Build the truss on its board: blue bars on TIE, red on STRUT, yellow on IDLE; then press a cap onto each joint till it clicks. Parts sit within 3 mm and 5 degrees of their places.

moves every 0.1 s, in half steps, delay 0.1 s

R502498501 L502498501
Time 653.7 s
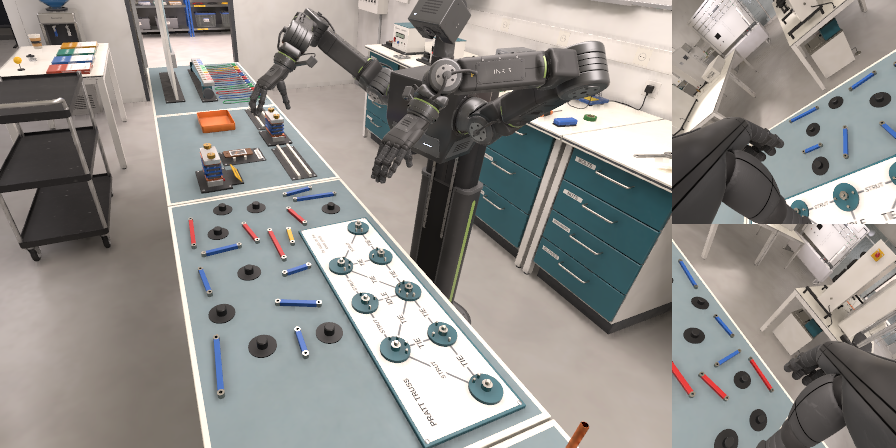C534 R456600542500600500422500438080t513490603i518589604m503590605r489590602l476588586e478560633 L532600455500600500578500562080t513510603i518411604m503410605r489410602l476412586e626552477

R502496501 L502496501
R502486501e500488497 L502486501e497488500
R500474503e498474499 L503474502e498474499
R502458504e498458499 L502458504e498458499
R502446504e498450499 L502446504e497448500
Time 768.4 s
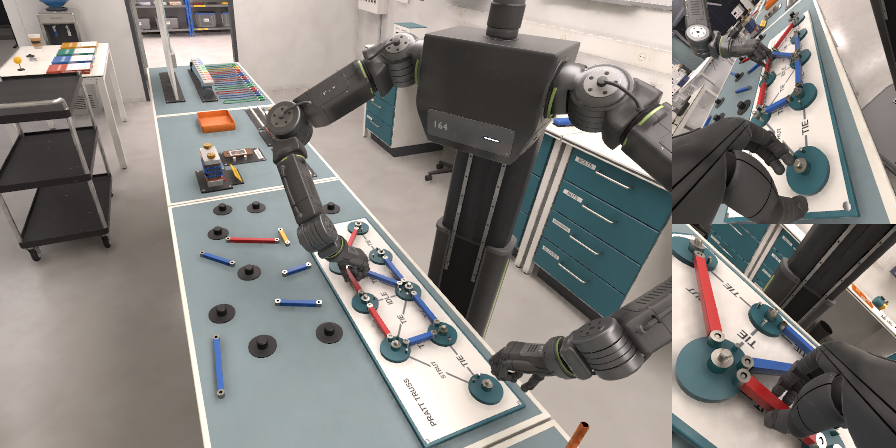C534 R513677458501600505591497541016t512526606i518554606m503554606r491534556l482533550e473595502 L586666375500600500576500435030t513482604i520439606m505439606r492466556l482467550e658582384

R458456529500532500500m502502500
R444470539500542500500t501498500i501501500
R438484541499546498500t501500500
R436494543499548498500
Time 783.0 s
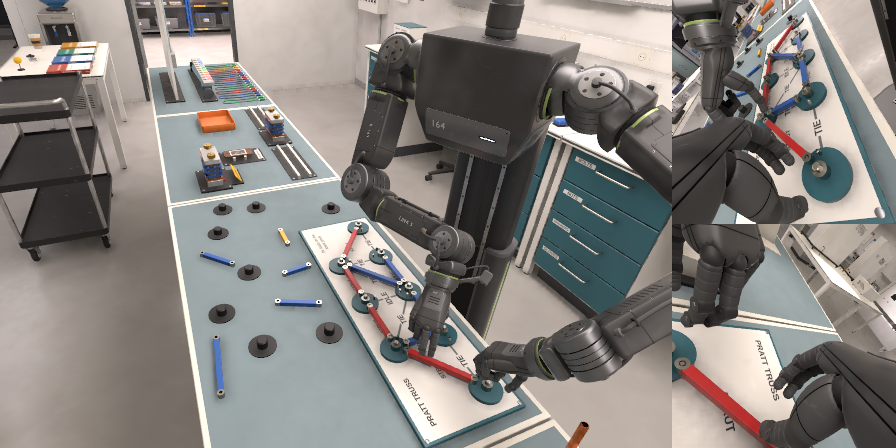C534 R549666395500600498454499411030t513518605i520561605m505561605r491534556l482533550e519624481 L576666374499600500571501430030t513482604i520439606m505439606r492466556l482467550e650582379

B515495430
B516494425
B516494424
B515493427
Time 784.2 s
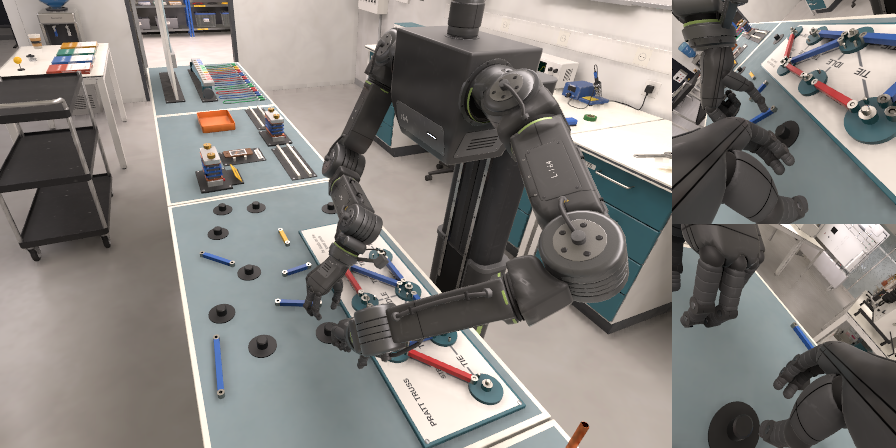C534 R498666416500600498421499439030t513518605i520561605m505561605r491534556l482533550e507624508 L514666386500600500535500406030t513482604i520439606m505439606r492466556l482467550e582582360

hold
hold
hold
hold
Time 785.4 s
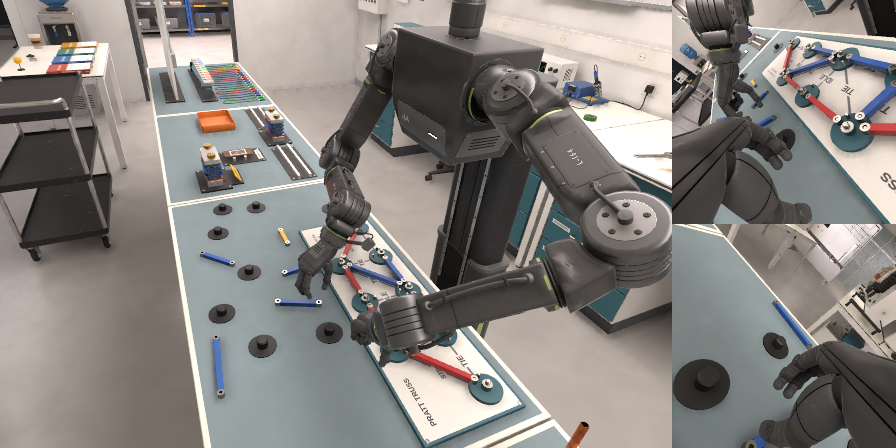C534 R491667435500600498418499442030t513518605i520561605m505561605r491534556l482533550e504626523 L523655381499600500536500407043t512489604i520433606m505433605r492466556l482467550e591574358

R451504629503510499500e485480618 L528468487
R451504629500510500500e489472619 L515482493
R453504630500510500500e492464616
R453504630502512501500e495458615
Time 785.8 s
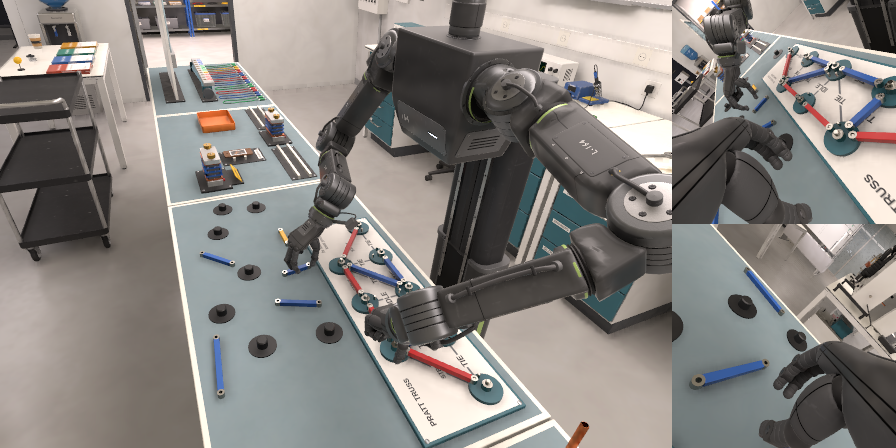C534 R483667457500600498415499447030t513518605i520561605m505561605r491534556l482533550e501623544 L528650379500600500535500406043t512489604i520432606m505433605r492466556l482467550e597568358

R453504630503512499500e499450610
R453504630502512501500e500442606
R455504630500510500500
R454504628500510500500
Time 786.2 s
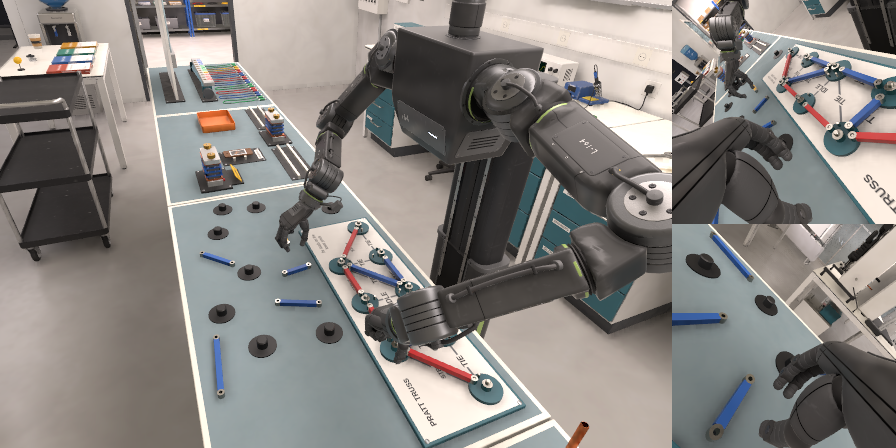C534 R475668480500600499412499453030t513518605i520561605m505561605r491534556l482533550e501614564 L528650379500600500535500406043t512489604i520432606m505433605r492466556l482467550e597568358

R455504626501510498500
R459506615502508501500
R464510600502506501500
R476518572502504501500
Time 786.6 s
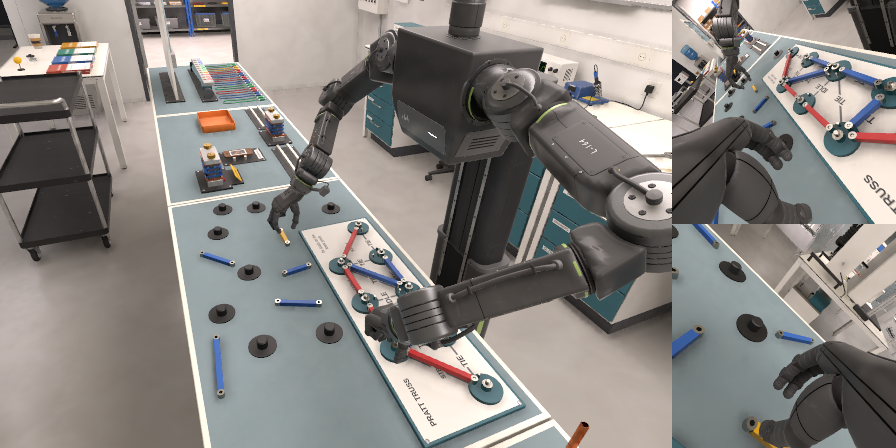C534 R467669501500600499409500458030t513518605i520561605m505561605r491534556l482533550e502602580 L528650379500600500535500406043t512489604i520432606m505433605r492466556l482467550e597568358

R484522545
R494518523500502500500
hold
hold
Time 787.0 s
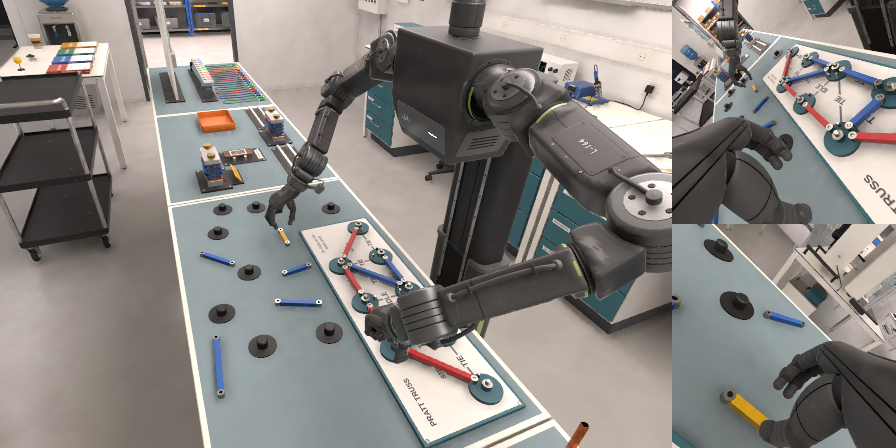C534 R464672508500600500409500459030t513518605i520561605m505561605r491534556l482533550e503597585 L528650379500600500535500406043t512489604i520432606m505433605r492466556l482467550e597568358

hold
hold
R502500501
hold
R503500499
R503500499
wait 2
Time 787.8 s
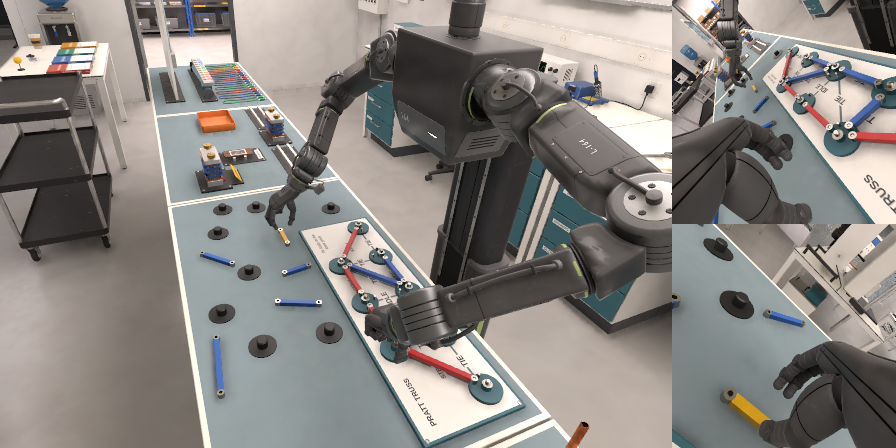C534 R464673508500600500409500460030t513518605i520561605m505561605r491534556l482533550e503597585 L528650379500600500535500406043t512489604i520432606m505433605r492466556l482467550e597568358

hold
L500500506
L485504524502502501500
L457510559506508500500e455528496
L425514603510514502500e418546496
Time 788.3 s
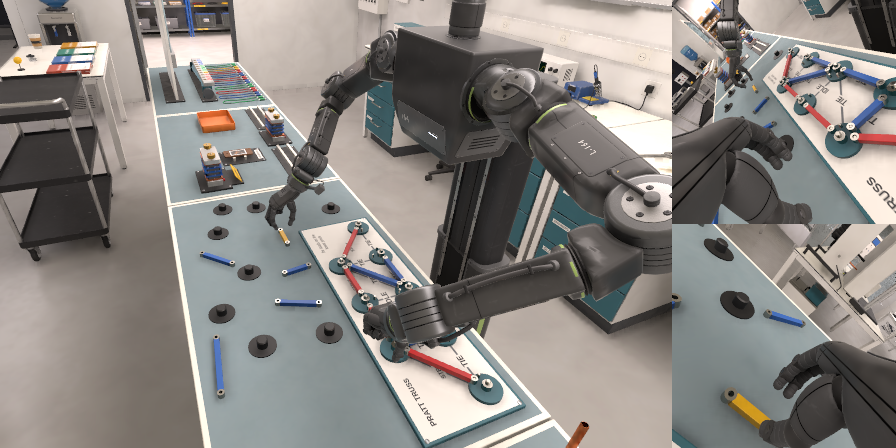C534 R464673508500600500409500460030t513518605i520561605m505561605r491534556l482533550e503598585 L527651381500600501535501406043t512489604i520433606m505433605r492466556l482467550e596569358

L398514642512522502500e379550499
L388506670508530501500e348548509
L393494678502536501500e329532521
L410486672496536501500e329510532
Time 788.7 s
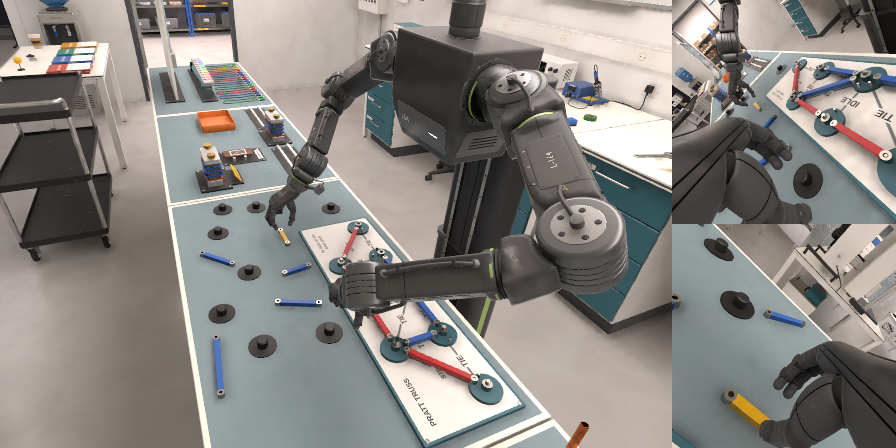C534 R464673508500600500409500460030t513518605i520561605m505561605r491534556l482533550e503598585 L509653405500600507522507403043t512489604i520433606m505433605r492466556l482467550e578577358

L433482646490534503500e346490538
L456484610489528502500e378480537
L477488570490518503500e420482528
L492494535
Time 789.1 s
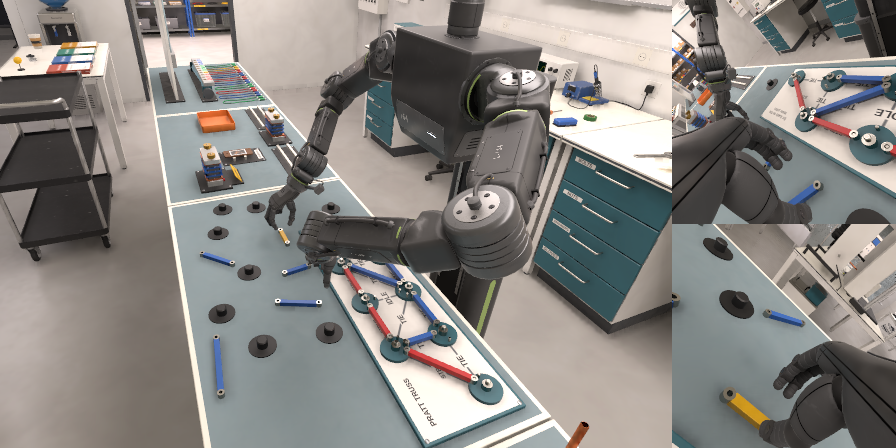C534 R464673508500600500409500460030t513518605i520561605m505561605r491534556l482533550e503597585 L498650429501600501502501400043t512489604i520433606m505433605r492466556l482467550e551577364

L498498510499504502500
hold
L503498499
hold
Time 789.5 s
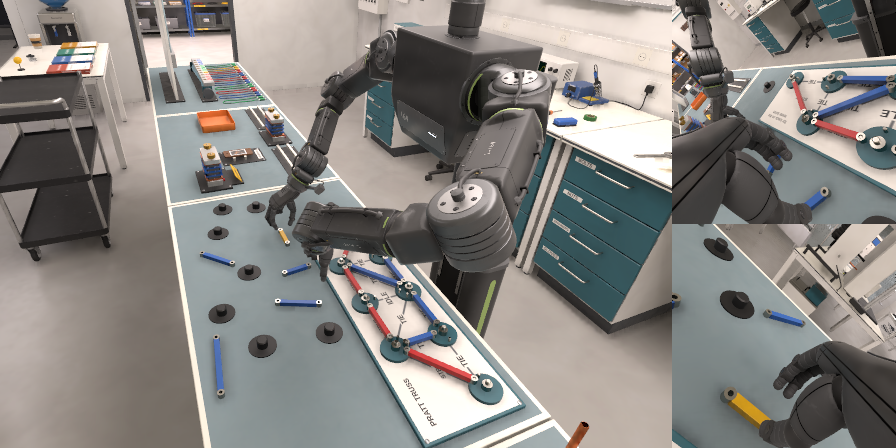C534 R464673508500600500409500460030t513518605i520561605m505561605r491534556l482533550e503597585 L497650431500600500499500400043t512489604i520433606m505433605r492466556l482467550e546576366

L502500501t500497500i500502500m500503500
L494510504t500495500i500505500m500505500
L486524510t500495500i500505500m500505500
L470544519t500495500i500505500m500504500
L457560525t500494499i500503499m500503499r500500499
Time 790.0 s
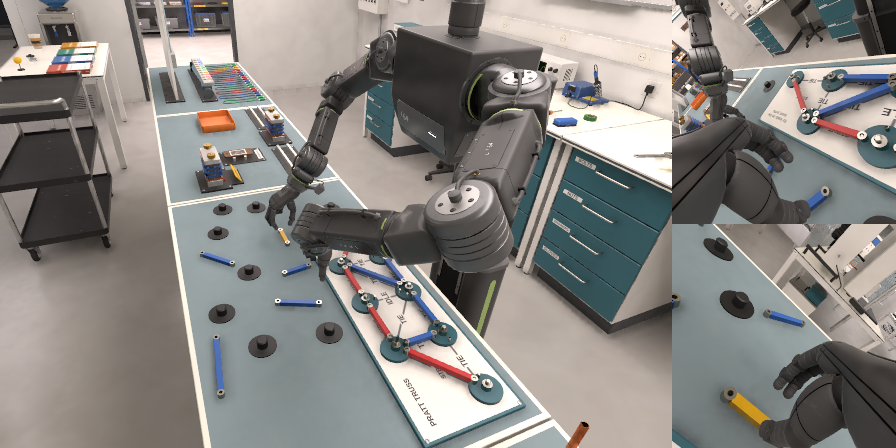C534 R464673508500600500409500460030t513518605i520561605m505561605r491534556l482533550e503597585 L496652432500600500499500400036t513485604i520436606m505437605r492466556l482467550e545577367

L449572530t500500501i500502500m500501500
L449578530t500496499i500504499m500503499e449550558
L456574527t501488498i499507499m500507499r500500498l500500498
L470568519t501500500i500499500m501500500r500500501l500501500
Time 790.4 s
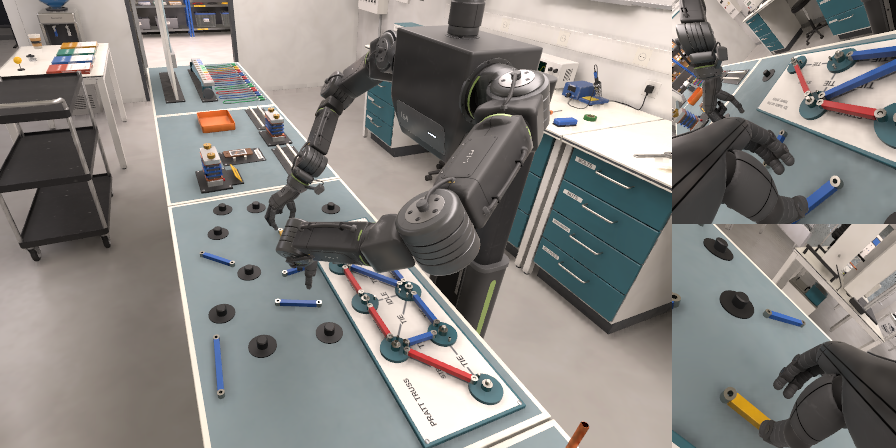C534 R464673508500600500409500460030t513518605i520561605m505561605r491534556l482533550e503597585 L488661436501600501499501400030t513482604i520439605m505439605r492466555l482467550e537585375

L483554511t500503501i500497501r500500501l500500501
L494540504m500496501r500500501
L499522502
hold
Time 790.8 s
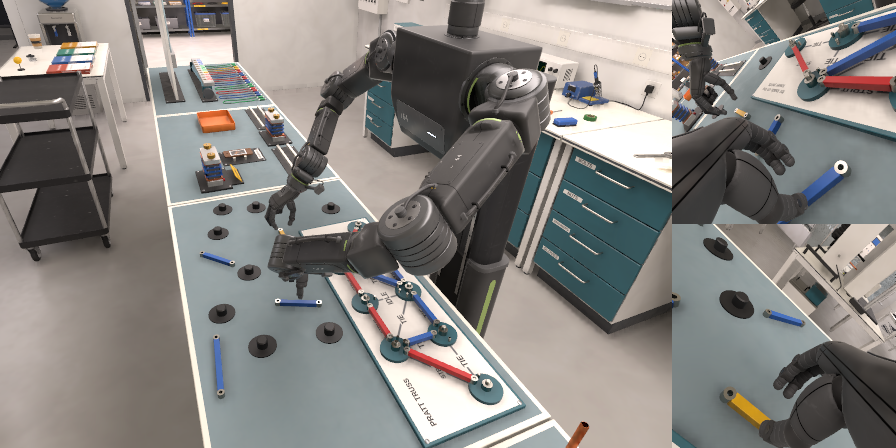C534 R464673508500600500409500460030t513518605i520561605m505561605r491534556l482533550e503597585 L483673439501600501499501400027t513480604i520440605m506441605r492466556l482467550e533592382

Lt500501500
L503500499
hold
L503500499
L503514499
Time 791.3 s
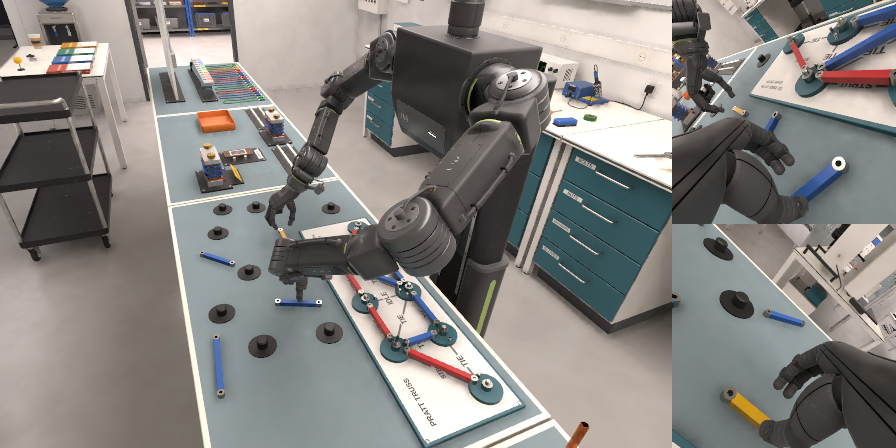C534 R464673508500600500409500460030t513518605i520561605m505561605r491534556l482533550e503597585 L483675439500600500499500400030t513482605i520439606m505440605r492466556l482467550e533593382

L504532499
L504540499
L503538499
L503524499
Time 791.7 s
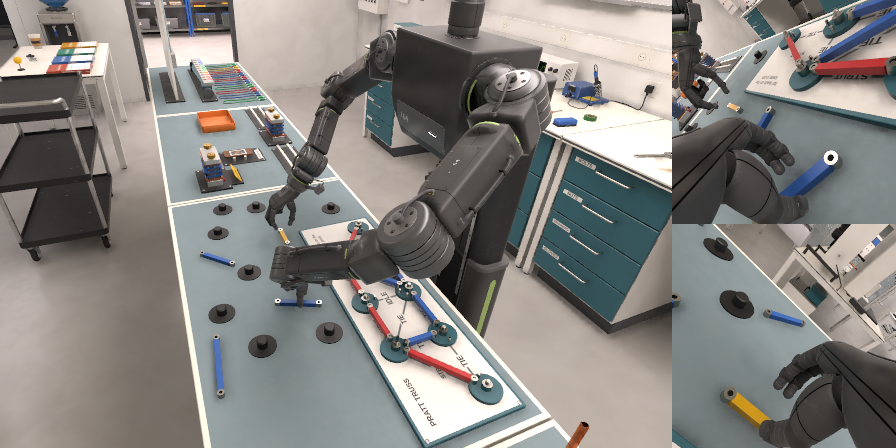C534 R464673508500600500409500460030t513518605i520561605m505561605r491534556l482533550e503597585 L483680439500600500499500400030t513482605i520439606m505440605r492466556l482467550e533596384

hold
hold
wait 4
L503498497
hold
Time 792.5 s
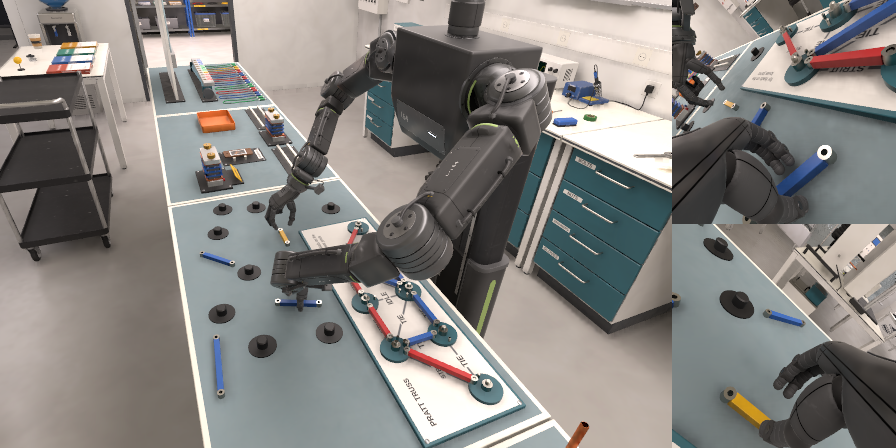C534 R464673508500600500409500460030t513518605i520561605m505561605r491534556l482533550e503597585 L483683439500600500499500400030t513482605i520439606m505440605r492466556l482467550e533598386

hold
hold
Lt500495500i498504500m498505500
Lt501486500i499506501m498507500
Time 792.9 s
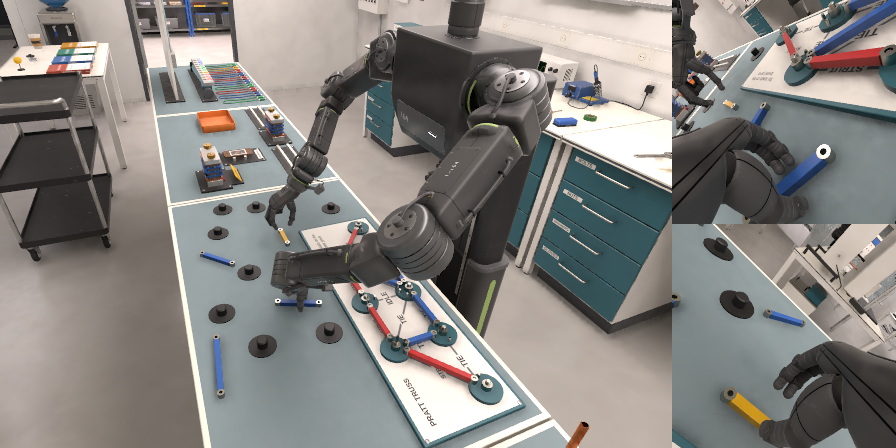C534 R464673508500600500409500460030t513518605i520561605m505561605r491534556l482533550e503597585 L483682439500600500499500400030t513482605i520439606m505440605r492466556l482467550e534597386

Lt501486500m498507500
Lt502486499i500507500m500508499
Li499510498m500508498
Lt501492498i499510498m501509498
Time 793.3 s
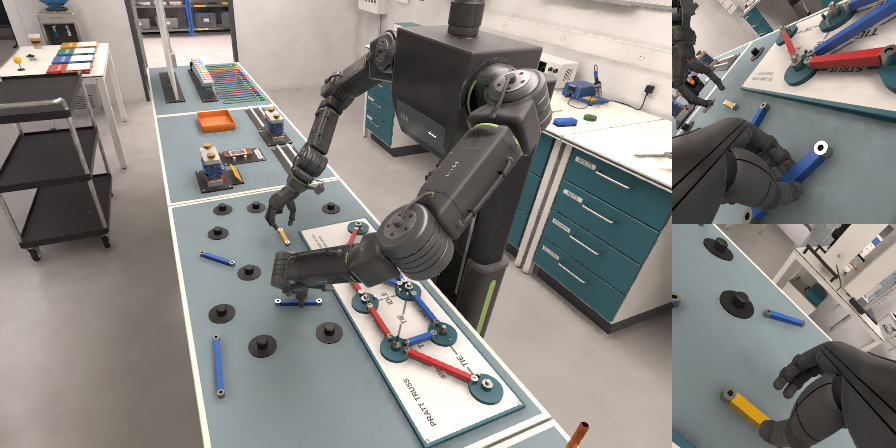C534 R464673508500600500409500460030t513518605i520561605m505561605r491534556l482533550e503597585 L483682439500600500499500400009t514468605i519446607m503448605r492466556l482467550e534597386

Lt500489496i499512496m501509497
Lt500486495i499512496m501509497
Lt499483494
Lt499480492
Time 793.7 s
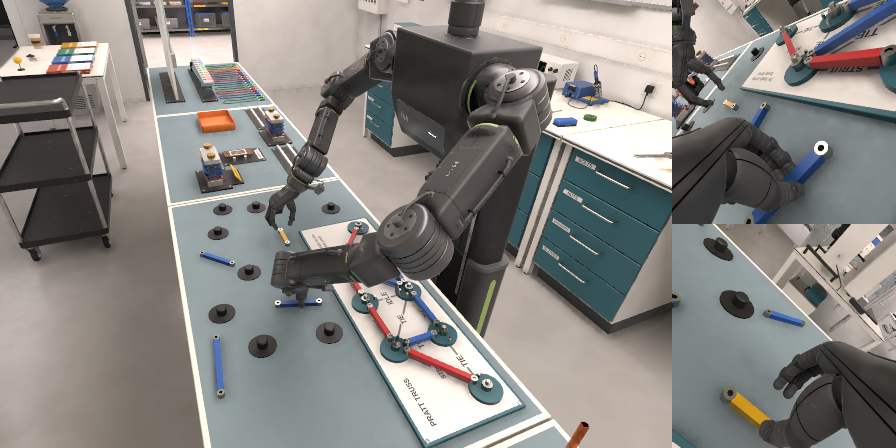C534 R464673508500600500409500460030t513518605i520561605m505561605r491534556l482533550e503597585 L483682439500600500499500400007t514470605i518450606m504451605r492466556l482467550e534597386

Lt499477491
hold
hold
L503478499500498500500
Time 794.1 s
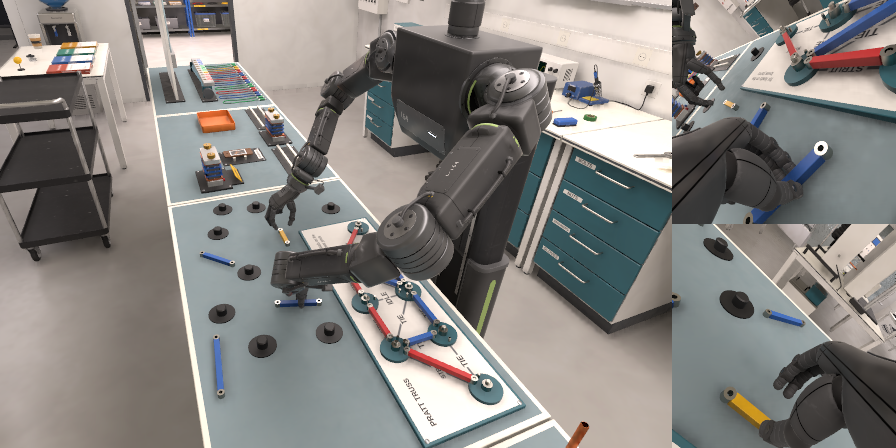C534 R464673508500600500409500460030t513518605i520561605m505561605r491534556l482533550e503597585 L483682439500600500499500400006t513469605i518449606m504450606r492466556l482467550e534597386

L505456498498494499500e499468474
L518434492498482499500e511448451
L538428484498468499500e531436432
L561442473500458500500e552440425
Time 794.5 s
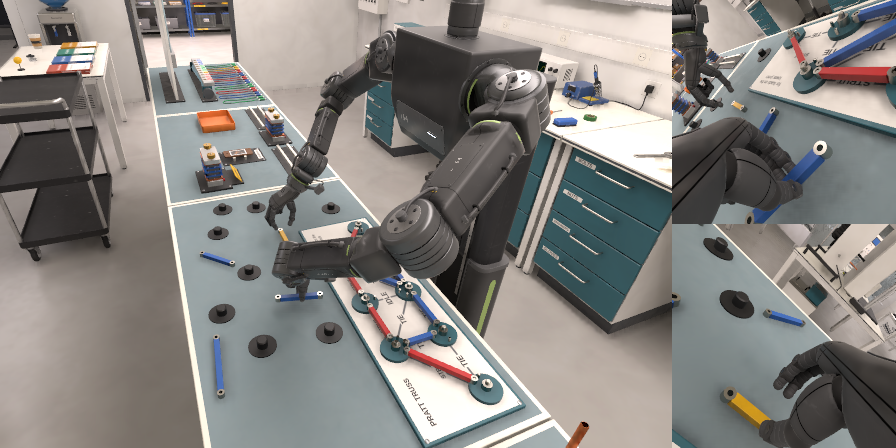C534 R464673508500600500409500460030t513518605i520561605m505561605r491534556l482533550e503597585 L484675438500600499506499400006t513469605i518449606m504450606r492466556l482467550e534593382

L578464466500452500500
L586486463501452498500
L588494464501452498500
L584498467503452499500
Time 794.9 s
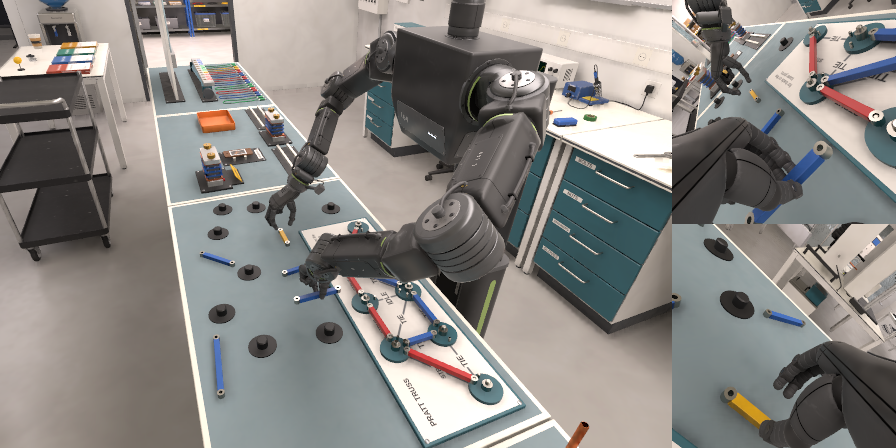C534 R464673508500600500409500460030t513518605i520561605m505561605r491534556l482533550e503598585 L497669432500600499533499406006t513469605i518449606m504450606r492466556l482467550e544583369

L584498469503452499500
L581500470501452498500
L578498466500452500500
L576500466498452499500
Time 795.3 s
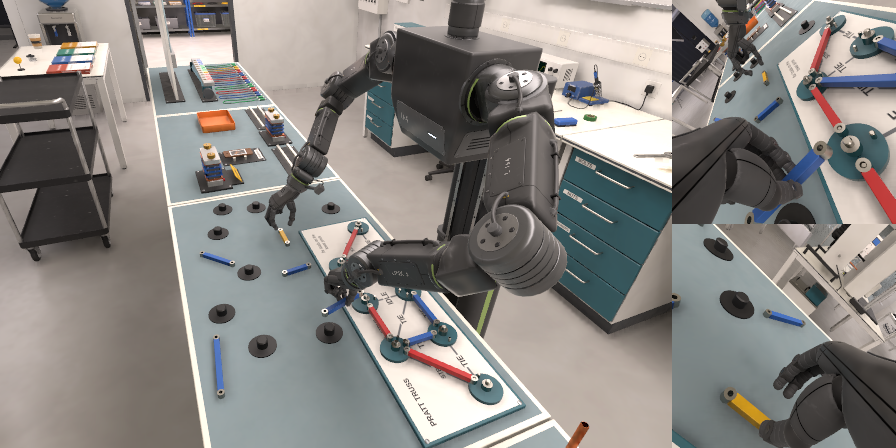C534 R464673508500600500409500460030t513518605i520561605m505561605r491534556l482533550e503598585 L511669427501600500558499419006t513469605i518449606m504450606r492466556l482467550e561583362

L574500465498452499500
L574500465498452499500
L574498467500452500500
L575498468499452502500
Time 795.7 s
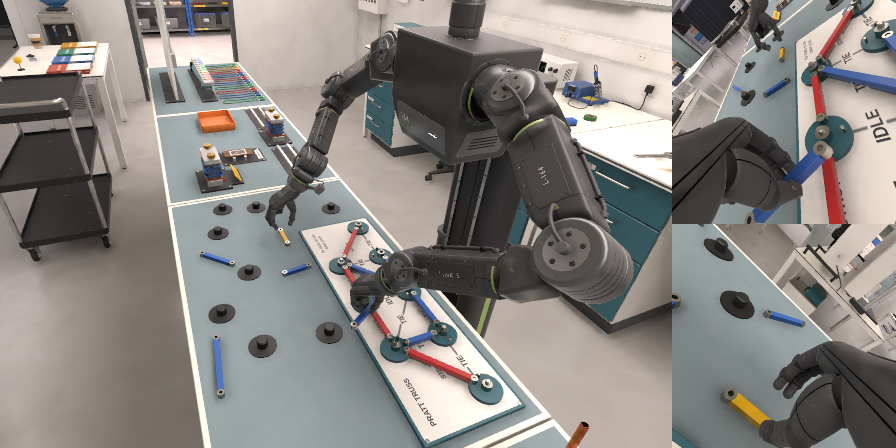C534 R464673508500600500409500460030t513518605i520561605m505561605r491534556l482533550e503598585 L522669421502600499577498436006t513469605i518449606m504450606r492466556l482467550e582585361

L575500468500452500500
L575500468500452500500
L576500466498452499500
L578500466498452499500
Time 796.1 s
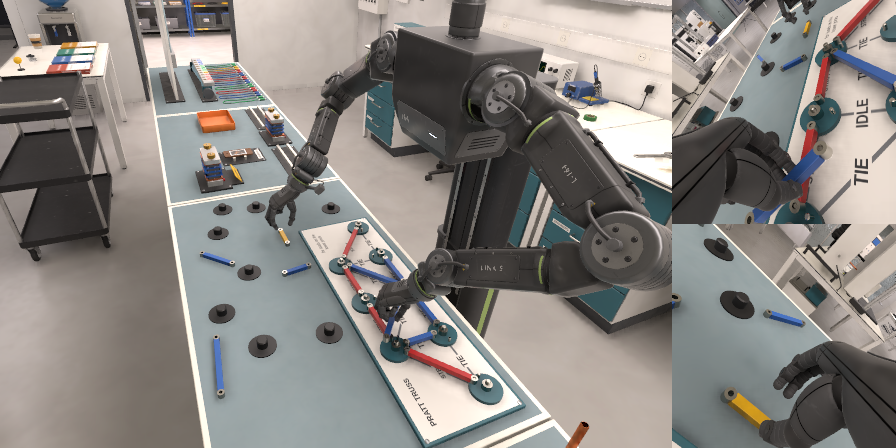C534 R464673508500600500409500460030t513518605i520561605m505561605r491534556l482533550e503598585 L537669415502600500593498464006t513469605i518449606m504450606r492466556l482467550e598582362

L580500467498452499500
L581500465500452500500
L583500464500452500500
L586498463500452500500
